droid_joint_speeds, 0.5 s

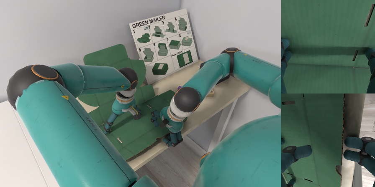R joints 92 50 -72 136 -124 97 103, 399 -79 18, 34 0 -94, -94 0 -34, 48, tips 0 -33 130, 12 32 131, -12 32 131. L joints 128 37 -107 94 -87 59 172, 530 5 18, 18 -2 -98, 0 100 -2, 126, tips 0 74 145, 12 -72 147, -12 -72 146. Torso joints 386. Base. Camera 62 297 617, 60 -49 -64, -62 -78 2

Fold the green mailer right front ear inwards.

[0.07, 0.14, 0.14, -0.11, 0.15, -0.17, -0.18, 0.62, 0.000, 0.000, 0.000, 0.000, 0.000, 0.000, 0.000, 0.000, 0.000, 0.01, 0.00, -0.01, 0.00, 0.01, 0.00, 0.00, 0.00, 0.000, 0.000, 0.000, 0.000, 0.000, 0.000, 0.000, 0.000, 0.000, -0.002, 0.000, 0.000, 0.000]
